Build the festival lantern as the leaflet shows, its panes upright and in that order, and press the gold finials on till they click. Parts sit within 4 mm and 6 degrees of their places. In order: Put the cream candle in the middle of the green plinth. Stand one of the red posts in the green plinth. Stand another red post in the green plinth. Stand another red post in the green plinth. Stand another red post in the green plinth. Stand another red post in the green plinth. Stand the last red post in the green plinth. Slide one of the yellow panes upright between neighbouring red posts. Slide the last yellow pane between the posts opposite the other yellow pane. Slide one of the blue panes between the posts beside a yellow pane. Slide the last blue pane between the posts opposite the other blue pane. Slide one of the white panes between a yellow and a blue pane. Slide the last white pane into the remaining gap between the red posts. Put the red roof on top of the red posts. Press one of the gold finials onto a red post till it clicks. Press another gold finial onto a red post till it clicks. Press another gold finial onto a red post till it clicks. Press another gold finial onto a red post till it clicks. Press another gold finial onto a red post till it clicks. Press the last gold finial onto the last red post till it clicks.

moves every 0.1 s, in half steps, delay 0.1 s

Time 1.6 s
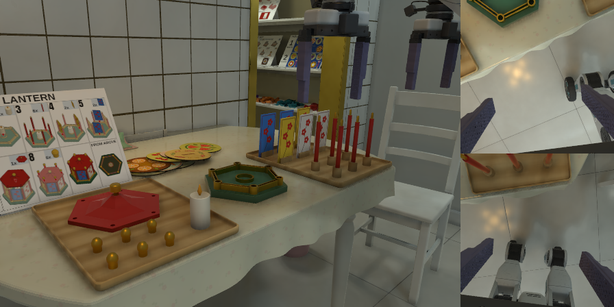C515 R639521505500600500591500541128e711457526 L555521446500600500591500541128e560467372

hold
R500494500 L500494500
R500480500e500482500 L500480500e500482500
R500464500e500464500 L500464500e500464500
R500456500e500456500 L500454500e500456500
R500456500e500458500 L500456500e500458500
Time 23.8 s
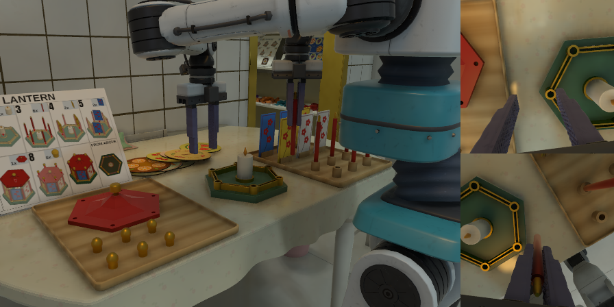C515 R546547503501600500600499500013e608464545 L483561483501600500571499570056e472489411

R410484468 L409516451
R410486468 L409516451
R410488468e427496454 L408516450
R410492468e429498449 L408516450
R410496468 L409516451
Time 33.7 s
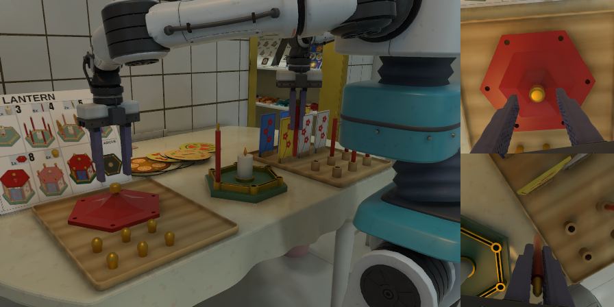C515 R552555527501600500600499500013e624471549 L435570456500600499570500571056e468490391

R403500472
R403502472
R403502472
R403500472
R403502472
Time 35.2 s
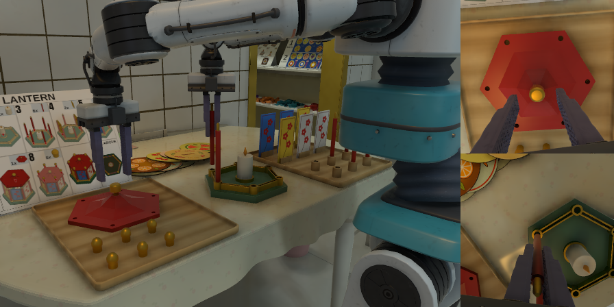C515 R490557508500600500600500500013e565479513 L435569456500600500570500571056e468490391

R501508502
R501518502
R500524500
R500522500
R500522500
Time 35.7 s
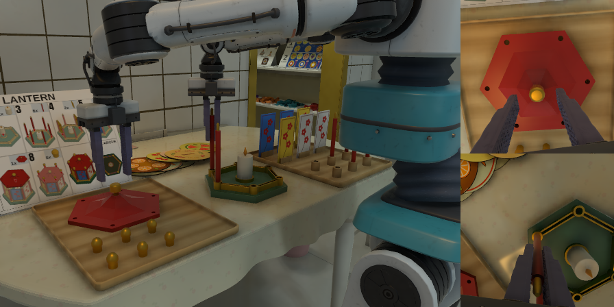C515 R490561508500600500600500500013e564482513 L435569456500600500570500571056e468490391

R500522500
R500520500
R500514500
R500508500
hold
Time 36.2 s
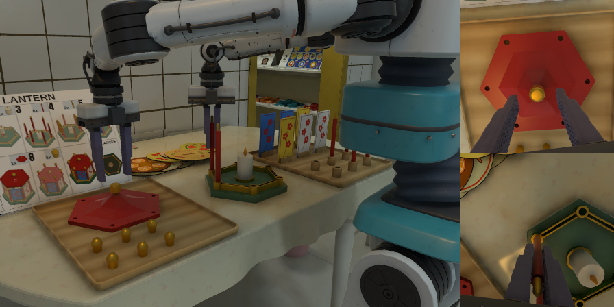C515 R490565508500600500600500500013e564484512 L435569456500600500570500571056e468490391

hold
R500500500500500500527
hold
hold
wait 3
R500496500
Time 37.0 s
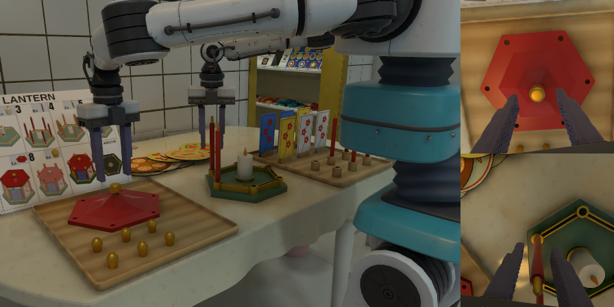C515 R490565508500600500600500500040e564484512 L435569456500600500570500571056e468490391

R500472500
R500440500
R500414500
R500402500
R500410500
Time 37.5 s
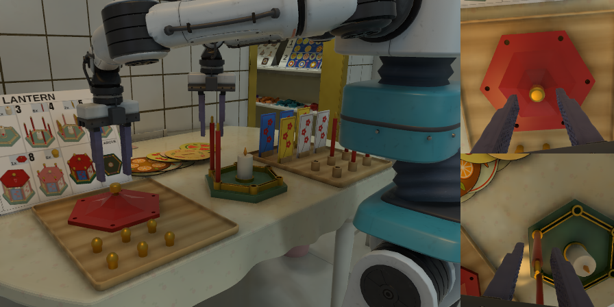C515 R490554508500600501600500500040e565478514 L435569456500600500570500571056e468490391

R504428501
R521456505
R544478510
R571490515e562478569
R594496520e580476578
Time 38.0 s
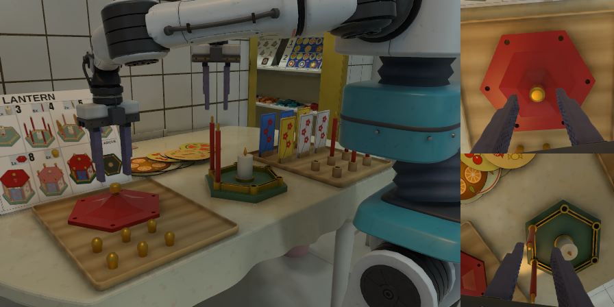C515 R495537510500600501600500500040e570468520 L435570456500600500570500571056e468490391

R605500520
R607502520
R605504520
R605506522
R605506522
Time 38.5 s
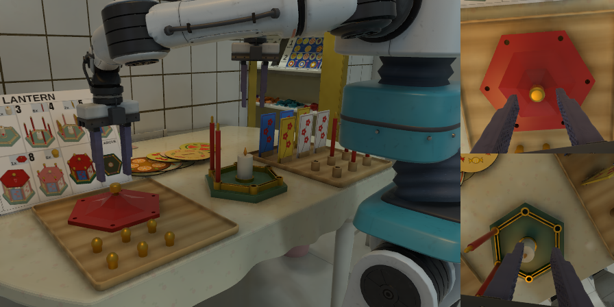C515 R522537515499600501600501500040e594464539 L435569456500600500570500571056e468490391

R605506522
R605508522
R605508522e604502519
R605508522e601502509
R605506520
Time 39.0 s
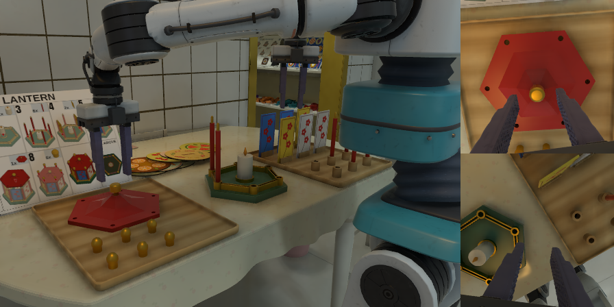C515 R551538522499600501600501500040e622464548 L435569456500600500570500571056e468490391

R605508520
R605508522
R605508522
R605506522
R603506521
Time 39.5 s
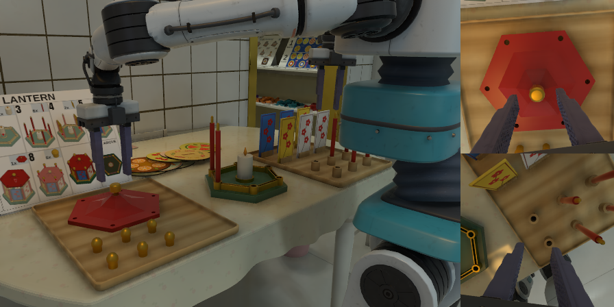C515 R580540528499600500600501500040e654469545 L435569456500600500570500571056e468490391

R594506520
R574504517
R553504511
R527502505
hold
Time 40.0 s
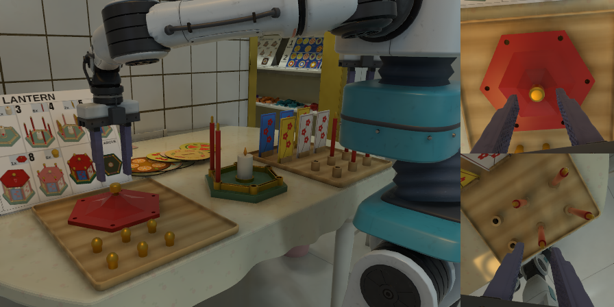C515 R602541533499600500600501500040e678476533 L435569456500600500570500571056e468490391

hold
hold
R500522500
R500548500
R500570500
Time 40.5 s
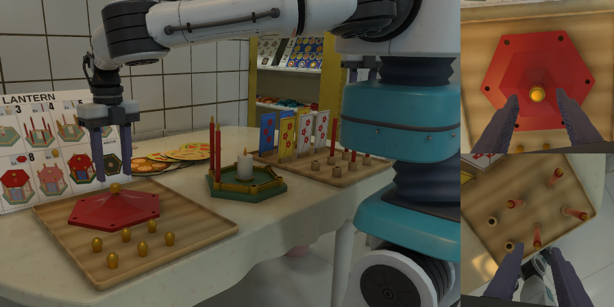C515 R603543533500600500600500500040e678477532 L435569456500600500570500571056e468490391

R500584500
R500584500
R500572500500500500500
R500554500
R498536501
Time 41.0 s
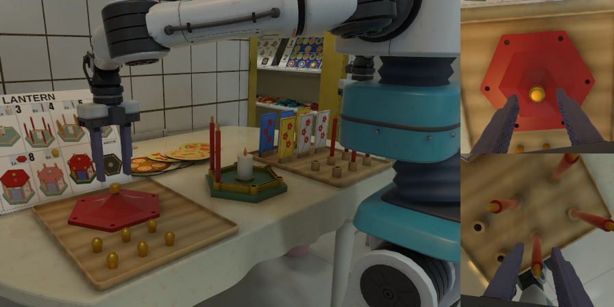C515 R603564533501600500600499500040e676479534 L435569456500600500570500571056e468490391

R498518501
R500504500
hold
R501498502500500500460
hold
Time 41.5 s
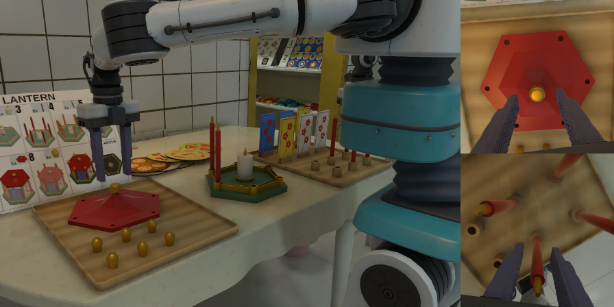C515 R603569533500600500600500500040e675480535 L435569456500600500570500571056e468490391

R500500500
hold
hold
hold
R500496500
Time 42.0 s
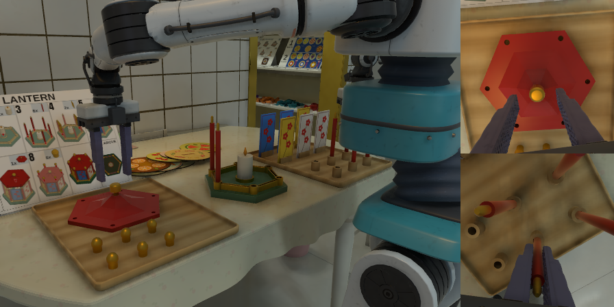C515 R603569533500600500600500500013e675480535 L435569456500600500570500571056e468490391

R500478500
R500460500
R500452500
R497452497
R483466489
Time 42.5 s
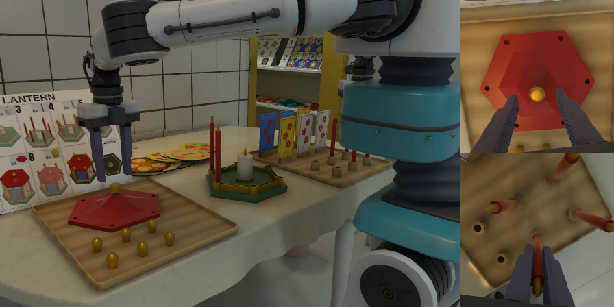C515 R603561533500600500600500500013e677479534 L435569456500600500570500571056e468490391

R464480477e464484525 Le500500500
R440488462500500500500
R421492449
R414496441
R414498441e385484540
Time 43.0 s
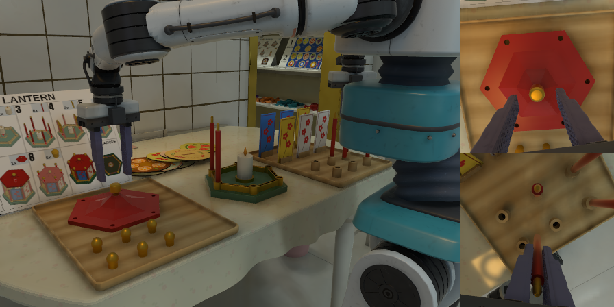C515 R591556525501600500600499500013e662475542 L435569456500600499570500571056e468490391

R412498442e381486529
R412500442e377492518
R412500442e382496508
R412500442e382498495
R414502441e387500487
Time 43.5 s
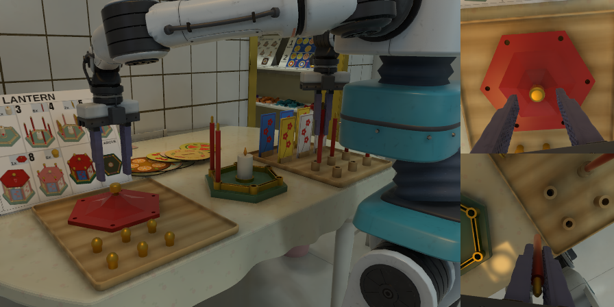C515 R567555508501600500600499500013e627472549 L435569456500600500570500571056e468490391

R414502441e390502477
R414502443e396506469
R412504444e402508462
R412502444e408506456
R412502444
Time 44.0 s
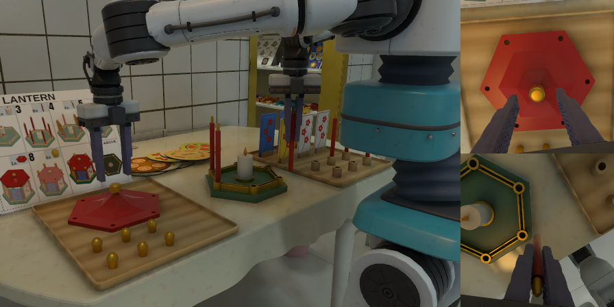C515 R543556492501600500600499500013e596473541 L435569456500600500570500571056e468490391

R415502445
R421502449
R439502460
R457500473
R476500487
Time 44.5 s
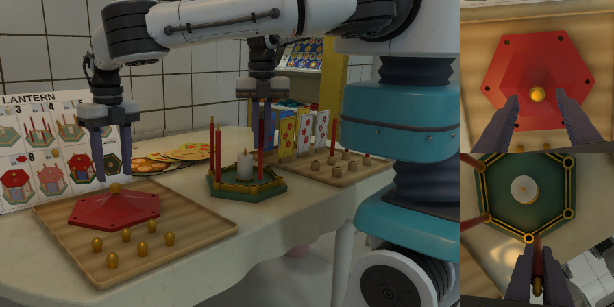C515 R522557477501600500600499500013e575475527 L435569456500600500570500571056e468490391

hold
hold
hold
R503508501
R502518499
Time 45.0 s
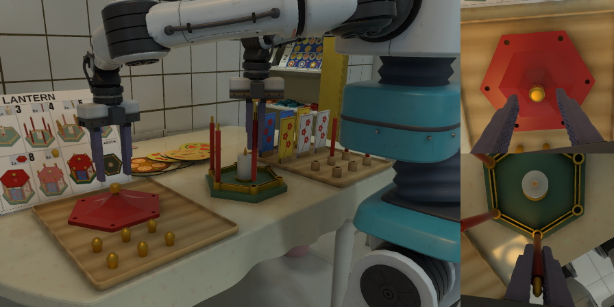C515 R519557476500600500600500500013e574476525 L435569456500600500570500571056e468490391

R500522500
R501522502
R501522502
R500522500
R500520500
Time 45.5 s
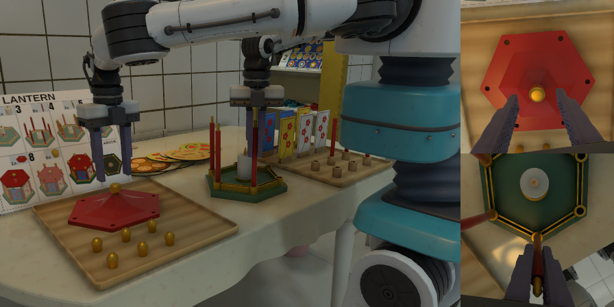C515 R519562476500600500600500500013e573479525 L435569456500600500570500571056e468490391

R500514500
R500508500
hold
hold
R500500500500500500527
hold
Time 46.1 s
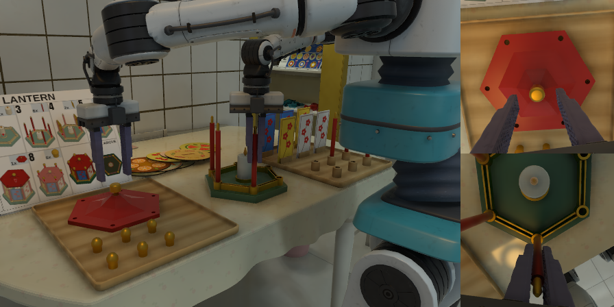C515 R519565476500600500600500500013e573480524 L435569456500600500570500571056e468490391

hold
hold
hold
hold
R500498500
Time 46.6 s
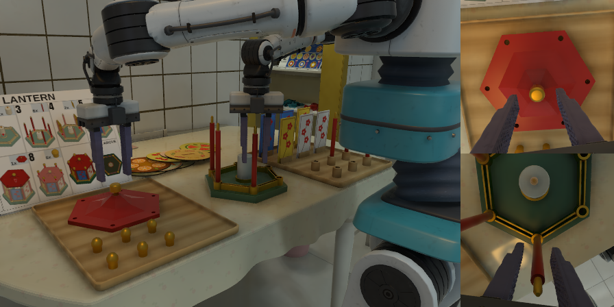C515 R519565476500600500600500500040e573480524 L435569456500600500570500571056e468490391

R500482500
R500462500
R500440500
R500426500
R501422502
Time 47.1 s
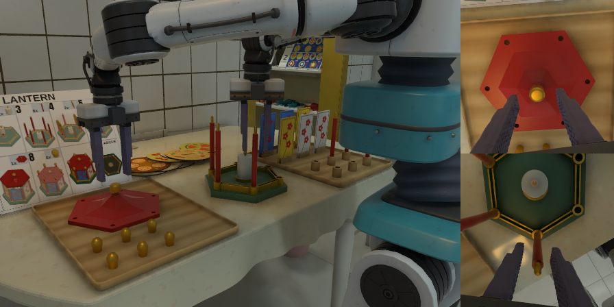C515 R519555476500600500600500500040e574476525 L435569456500600500570500571056e468490391

R500426500500500500500
R500438500
R503452501
R515468514
R530482532
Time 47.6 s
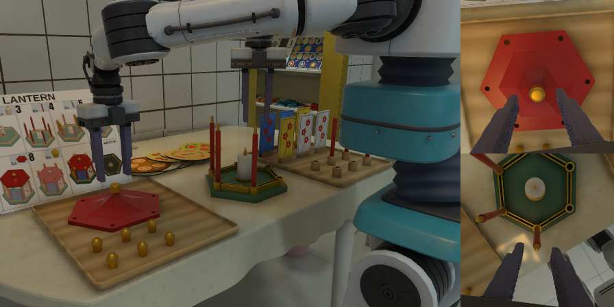C515 R519538476500600500600500500040e575467526 L435569456500600500570500571056e468490391

R550492552
R566498566
R572500572e585496555
R575502573e589496549
R575504573
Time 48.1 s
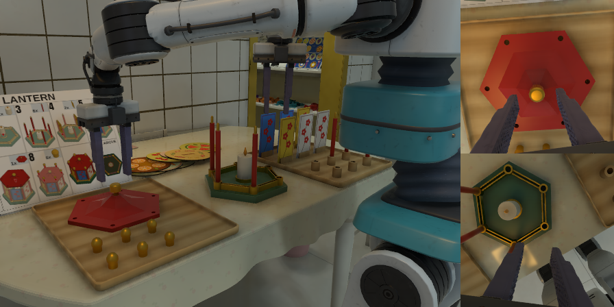C515 R535537492499600500600501500040e592465538 L435569456500600500570500571056e468490391

R575506573
R575506573
R575506573
R575506573
R575506573
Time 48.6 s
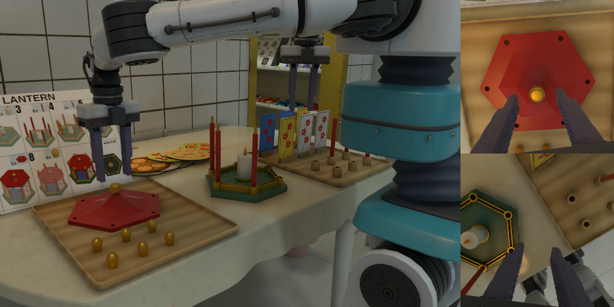C515 R556538513499600500600501500040e620468548 L435569456500600500570500571056e468490391

R575506573e599508497
R575508573e596504490
R572508572
R572506572
R571506570
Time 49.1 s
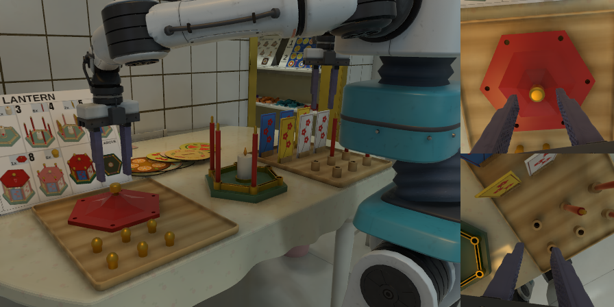C515 R576540533499600500600501500040e648471547 L435569456500600500570500571056e468490391

R566506568
R553506554
R538504535
R519502517
R504500505
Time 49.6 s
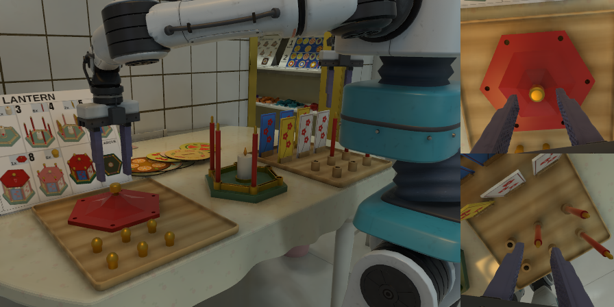C515 R590541548500600500600500500040e665474541 L435569456500600500570500571056e468490391

hold
hold
R500500500
hold
R500512500
R500534500
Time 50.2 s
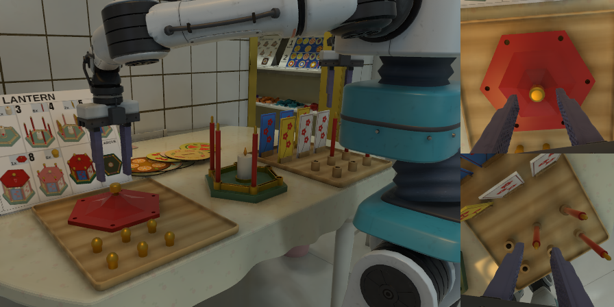C515 R590541548500600500600500500040e665474541 L435569456500600500570500571056e468490391

R500558500
R498578501
R498584501
R500578500
R500564500e491508505
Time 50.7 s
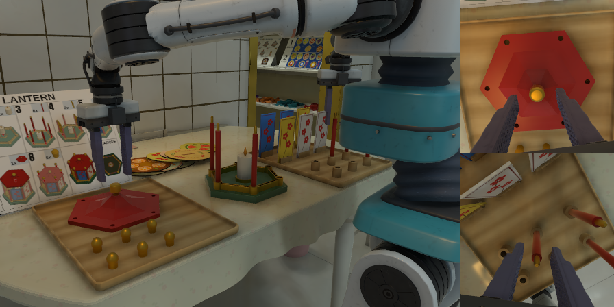C515 R590558548500600500600500500040e664478542 L435569456500600500570500571056e468490391

R499546498
R500526500
hold
hold
R500500500500500500460
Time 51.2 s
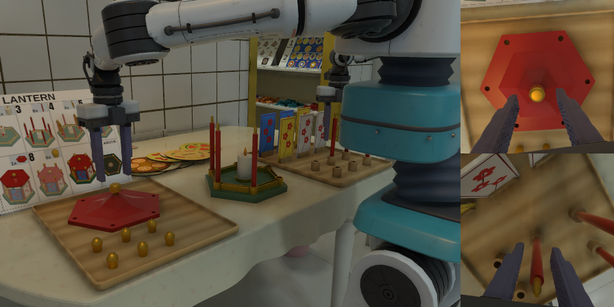C515 R590569548500600500600500500040e662480542 L435569456500600500570500571056e468490391

hold
hold
hold
hold
hold
R500496500
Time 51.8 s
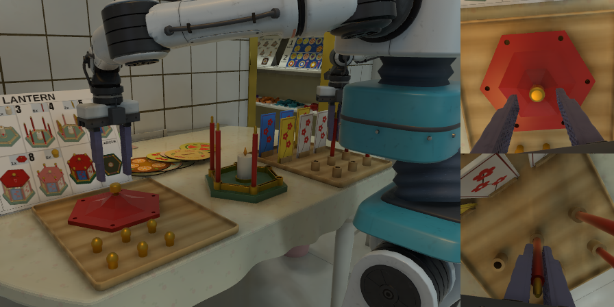C515 R590569548500600500600500500013e662480542 L435569456500600500570500571056e468490391

R500478500
R500458500
R500450500
R495452498
R476466493
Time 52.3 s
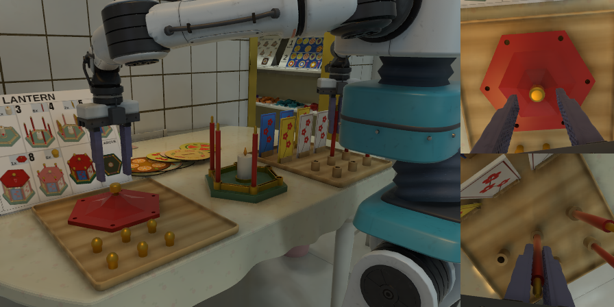C515 R590561548500600500600500500013e664479542 L435569456500600500570500571056e468490391

R454480489
R426488482
R403492472e402490530
R394496469
R393498472
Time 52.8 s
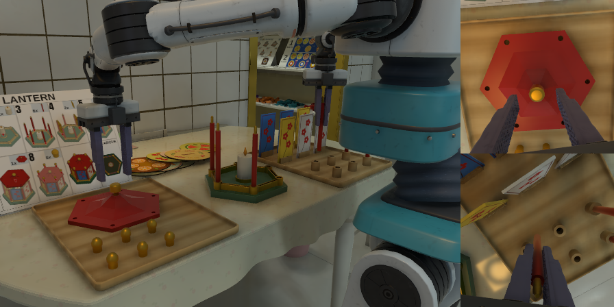C515 R575556544501600500600499500013e648477547 L435569456500600499570500571056e468490391

R394500469
R394502469
R392502470
R393502472
R395502471e400502476
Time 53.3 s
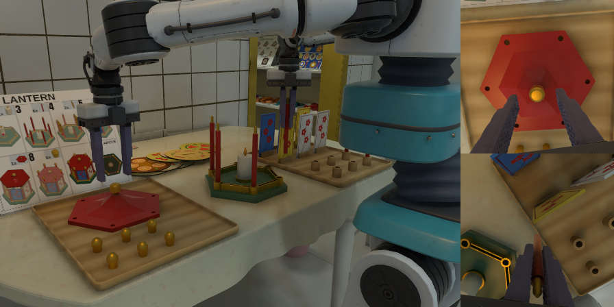C515 R545556535501600500600499500013e618477548 L435569456500600499570500571056e468490391

R395502471e400500467
R397502473
R402504475
R423502480
R447502487
